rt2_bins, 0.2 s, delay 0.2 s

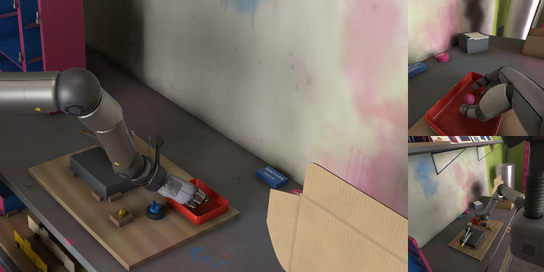R 583 -369 45, 73 10 -68, 13 -99 0, 22, tips 13 15 105, 13 63 106, 5 37 62, -8 34 55. Base. Camera -291 -1358 1003, 57 64 -51, 76 -64 4

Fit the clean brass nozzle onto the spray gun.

0 107 135 138 121 156 137 184 128 128 128 128 128 128 128 128 128 128 128 128 128 128 128
